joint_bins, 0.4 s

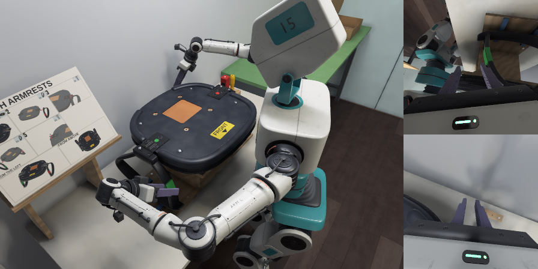R joints 92 55 -84 69 85 -71 21, 654 -416 249, 45 6 -89, -9 -99 -11, 26. L joints 86 61 -88 78 136 -97 103, 420 263 242, -36 -66 -66, 93 -22 -28, 60. Torso joints 330. Base. Camera 86 816 1057, 25 -71 -66, -95 -31 -3

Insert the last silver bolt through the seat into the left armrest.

107 143 118 124 119 148 136 51 129 128 128 128 128 127 129 120 126 128 128 128
